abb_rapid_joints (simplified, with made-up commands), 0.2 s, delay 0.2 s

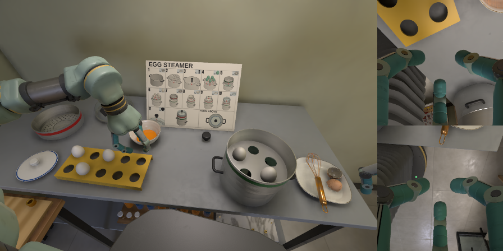R joints 128 71 -114 128 -111 113 -55, 349 -344 217, -1 0 -100, -31 -95 0, 30, tips 0 -23 146, 20 12 146, -20 12 146. L joints 86 63 -79 125 -117 107 38, 396 259 150, 1 -17 -98, 98 18 -2, 43, tips 0 30 146, 26 -15 146, -25 -15 147. Torso joints 382. Base. Head 14 44. Camera 105 20 570, 70 17 -70, 24 -97 0
T_ROB_R: MoveAbsJ [127.7,71.0,-114.0,127.9,-110.6,113.2,-54.6], v10, fine, tool0;
T_ROB_R: g_MoveTo 30.3;
T_ROB_R: Set_thumb [0.0,-23.5,146.4];
T_ROB_R: Set_index [19.5,11.8,146.3];
T_ROB_R: Set_middle [-20.1,11.6,146.5];
T_ROB_L: MoveAbsJ [85.8,63.1,-78.7,124.9,-117.3,106.5,38.5], v10, fine, tool0;
T_ROB_L: g_MoveTo 43.0;
T_ROB_L: Set_thumb [0.0,29.5,146.2];
T_ROB_L: Set_index [25.6,-14.9,146.1];
T_ROB_L: Set_middle [-25.2,-14.9,147.0];
Set_torso [381.6];
Set_base [0.0,0.0,0.0];
Set_head [13.9,44.0];

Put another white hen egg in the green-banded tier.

T_ROB_R: MoveAbsJ [127.7,70.9,-114.0,127.8,-110.6,113.2,-54.6], v10, fine, tool0;
T_ROB_R: g_MoveTo 30.5;
T_ROB_R: Set_thumb [0.0,-23.6,146.1];
T_ROB_R: Set_index [19.6,11.9,146.2];
T_ROB_R: Set_middle [-20.0,12.0,146.8];
T_ROB_L: MoveAbsJ [81.9,79.2,-79.7,118.0,-113.3,98.7,9.2], v400, fine, tool0;
T_ROB_L: Set_thumb [0.0,28.8,146.1];
T_ROB_L: Set_index [25.7,-15.0,146.0];
T_ROB_L: Set_middle [-25.3,-14.9,146.9];
Set_base [0.0,-0.2,0.0];
